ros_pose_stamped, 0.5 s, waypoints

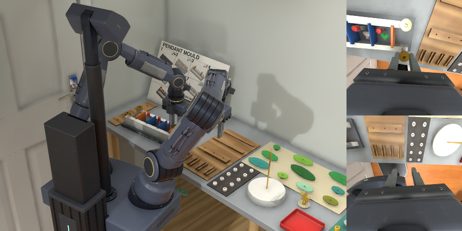R 313 -260 213, 0 0 -100, -9 -100 0, 40. L 415 -23 106, 0 0 -100, -8 -100 0, 27. Camera -1077 -991 1236, 71 47 -52, 55 -84 0
right_pose: {position: {x: 0.3129, y: -0.2597, z: 0.2134}, orientation: {x: -0.999, y: 0.045, z: 0.000, w: 0.002}}
right_gripper: {position: 0.0402}
left_pose: {position: {x: 0.4146, y: -0.0233, z: 0.1061}, orientation: {x: -0.999, y: 0.042, z: 0.001, w: 0.000}}
left_gripper: {position: 0.0272}

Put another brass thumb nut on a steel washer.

right_pose: {position: {x: 0.3130, y: -0.2599, z: 0.2133}, orientation: {x: -0.999, y: 0.045, z: 0.000, w: 0.002}}
left_pose: {position: {x: 0.4149, y: -0.0218, z: 0.1056}, orientation: {x: -0.999, y: 0.042, z: 0.001, w: 0.000}}
left_gripper: {position: 0.0182}
